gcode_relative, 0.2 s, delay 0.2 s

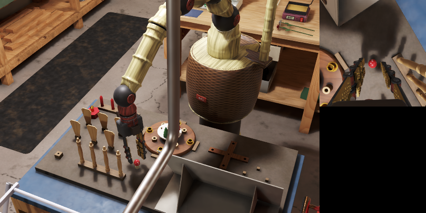R 743 65 89, 4 15 -99, 97 -24 0, 41. Base. Camera 1538 907 1245, -59 -52 -62, -65 76 -3

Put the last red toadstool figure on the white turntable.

G91 G1 X-0.5 Y0.2 Z-2.6
